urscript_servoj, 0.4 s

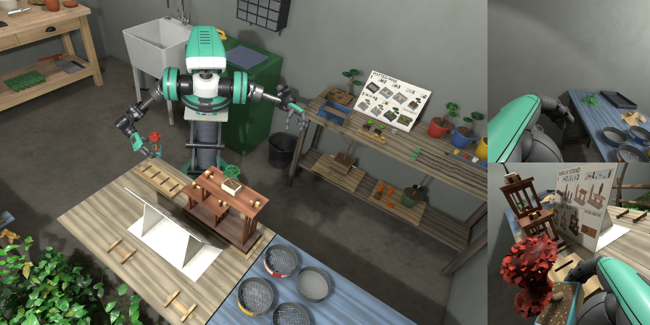R joints 11 45 17 115 90 -73 25, 475 -250 953, -7 79 -61, 100 9 0, 67, tips 15 4 125, 23 86 126, 7 86 125, -9 41 57, -21 39 53. L joints 25 73 23 118 44 -73 88, 542 453 1201, 79 -20 -58, -45 -84 -31, 58, tips 15 -10 124, 23 -84 125, 6 -83 125, -10 -40 66, -21 -39 59. Torso joints 201. Base. Camera 1737 97 2112, -72 8 -69, 3 100 9
servoj([0.1900, 0.7841, 0.2984, 2.0032, 1.5790, -1.2713, 0.4417]) # right
rq_move(78) # right
set_thumb([0.015, 0.004, 0.125]) # right
set_index([0.023, 0.086, 0.126]) # right
set_middle([0.007, 0.086, 0.125]) # right
set_ring([-0.009, 0.041, 0.057]) # right
set_little([-0.021, 0.039, 0.053]) # right
servoj([0.4343, 1.2779, 0.4088, 2.0652, 0.7645, -1.2761, 1.5336]) # left
rq_move(100) # left
set_thumb([0.015, -0.010, 0.124]) # left
set_index([0.023, -0.084, 0.125]) # left
set_middle([0.006, -0.083, 0.125]) # left
set_ring([-0.010, -0.040, 0.066]) # left
set_little([-0.021, -0.039, 0.059]) # left
set_torso([0.201])
set_base([0.000, 0.000, 0.0000])

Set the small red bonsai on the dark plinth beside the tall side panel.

servoj([0.1919, 0.7850, 0.2968, 2.0030, 1.5790, -1.2713, 0.4436]) # right
rq_move(117) # right
set_thumb([0.016, 0.025, 0.124]) # right
set_index([0.023, 0.076, 0.126]) # right
set_middle([0.006, 0.075, 0.123]) # right
set_ring([-0.010, 0.041, 0.056]) # right
set_little([-0.020, 0.039, 0.054]) # right
servoj([0.4335, 1.2770, 0.4088, 2.0637, 0.7641, -1.2749, 1.5325]) # left
rq_move(101) # left
set_middle([0.006, -0.084, 0.126]) # left
set_ring([-0.011, -0.040, 0.066]) # left
set_base([0.005, 0.035, -0.0474])
